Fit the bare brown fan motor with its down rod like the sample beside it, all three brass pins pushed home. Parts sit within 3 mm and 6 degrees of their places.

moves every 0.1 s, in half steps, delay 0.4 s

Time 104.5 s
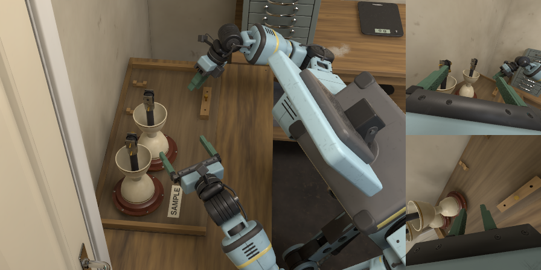C549 R494841599444582486547545576032e597823608 L484800501452497588588500548110e560840407

R514516512517494503500
hold
hold
R499500502
hold
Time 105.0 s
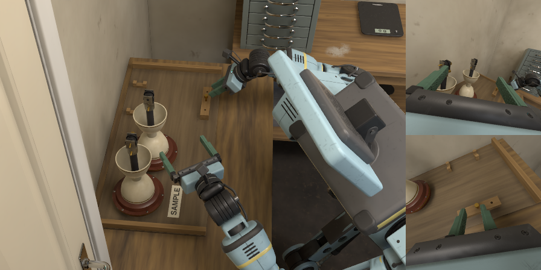C549 R509857612431571515523502597032e622830593 L485799501452497588588500548110e560840407

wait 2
R498502503
R494504506502502501500
R487512507
R481520505
R474526506
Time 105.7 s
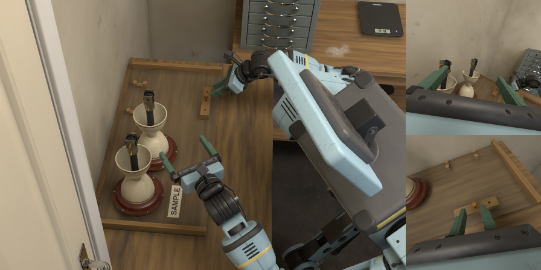C549 R509858612431571516522500597032e623830593 L484800501452497588588500548110e560840407

R473528508
R479522504e482504508
R487514502
R493506501
R497502501
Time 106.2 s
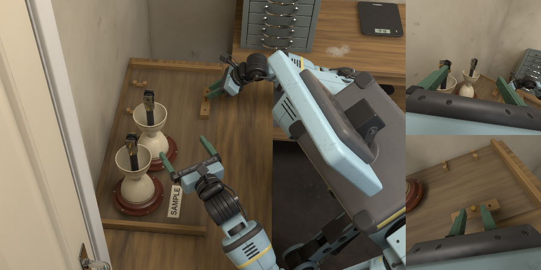C549 R505862614431570517523500597032e619833594 L484800501452497588588500548110e560840407

hold
R502500501500500500468
hold
R500500500
hold
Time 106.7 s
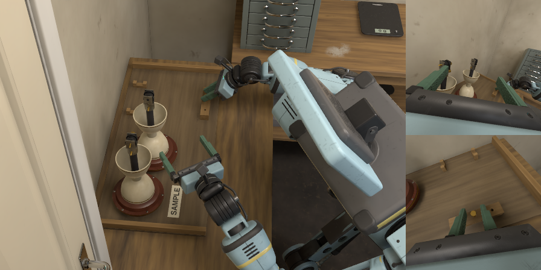C549 R502865615431570517523500597032e616834595 L484800501452497588588500548110e560840407

hold
hold
hold
hold
R500486500
R500468500
